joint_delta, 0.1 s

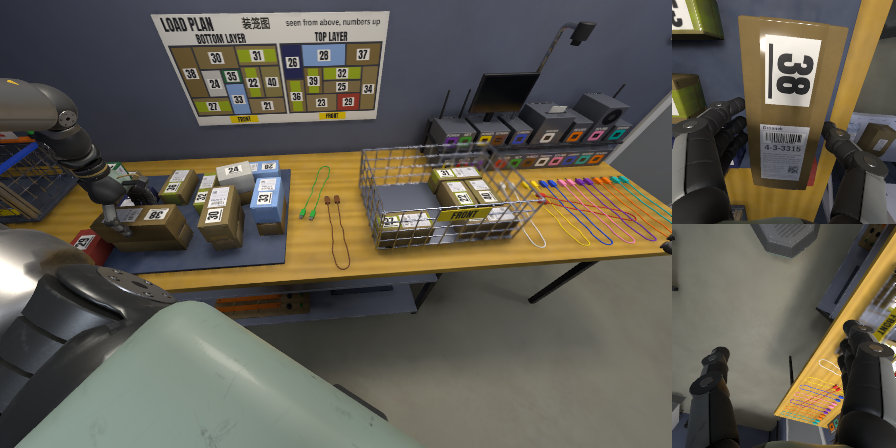R joints 165 39 -141 108 -84 51 75, 438 -305 395, 0 0 -100, 48 88 0, 126, tips 0 -75 145, 23 74 147, 0 74 147, -23 74 147. L joints 17 118 -53 86 -57 29 110, 252 741 128, 0 0 -100, -85 -53 -1, 86, tips 0 52 145, 23 -51 147, 0 -51 147, -23 -51 147. Torso joints 691. Base. Head 29 49. Camera 121 39 615, 58 32 -75, 48 -88 0

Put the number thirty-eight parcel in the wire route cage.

Rr500500500 L500500500500500500500488t500493500i500507500m500507500r500507500 B500500500
